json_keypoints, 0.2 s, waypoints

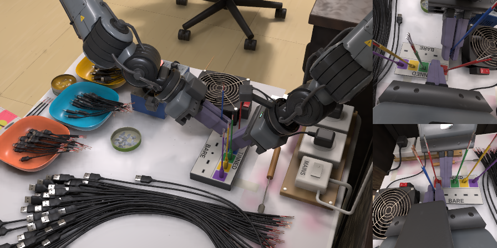R 373 38 55, 4 79 -61, 100 -5 0, 7. L 405 65 38, -14 -64 -75, -98 21 0, 0. Base. Camera 1107 116 780, -70 -15 -70, -19 98 -2
{"right": {"points": [368.8, -56.4, 128.3, 359.4, 38.8, 54.6, 386.8, 37.5, 54.5]}, "left": {"points": [421.7, 142.2, 128.5, 395.5, 67.1, 38.1, 415.1, 62.9, 38.1]}, "base": [0.0, 0.0, 0.000]}

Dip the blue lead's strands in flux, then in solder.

{"right": {"points": [368.4, -57.1, 128.4, 362.6, 37.8, 54.5, 382.6, 36.9, 54.4]}, "left": {"points": [419.1, 142.6, 119.1, 393.8, 69.1, 27.1, 413.5, 65.0, 27.2]}, "base": [-0.1, 0.0, 0.000]}
